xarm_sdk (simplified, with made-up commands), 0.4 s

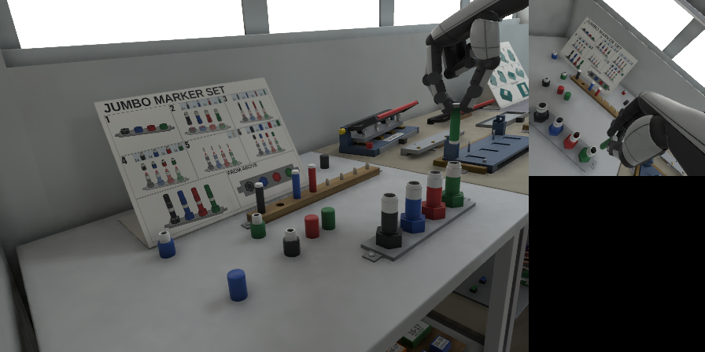R 511 -28 1053, 0 0 -100, 94 34 0, 5, tips 21 51 176, 34 77 178, 9 78 178, -14 61 80, -31 59 72. Base. Camera 60 553 1167, 87 -37 -32, -42 -90 -10
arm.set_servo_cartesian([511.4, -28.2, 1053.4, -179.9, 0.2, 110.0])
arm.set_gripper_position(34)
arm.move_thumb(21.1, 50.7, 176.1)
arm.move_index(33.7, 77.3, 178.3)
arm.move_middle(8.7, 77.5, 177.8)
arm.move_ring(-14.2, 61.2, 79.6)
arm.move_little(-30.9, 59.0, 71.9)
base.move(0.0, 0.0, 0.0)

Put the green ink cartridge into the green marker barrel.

arm.set_servo_cartesian([505.0, -24.2, 1025.1, -179.5, -0.9, 110.0])
arm.set_gripper_position(0)
arm.move_thumb(21.6, 61.6, 173.0)
arm.move_index(32.4, 71.3, 176.1)
arm.move_middle(8.0, 72.6, 175.4)
arm.move_ring(-14.6, 60.9, 79.6)
arm.move_little(-30.1, 58.5, 72.4)
base.move(0.1, 0.1, 0.0)
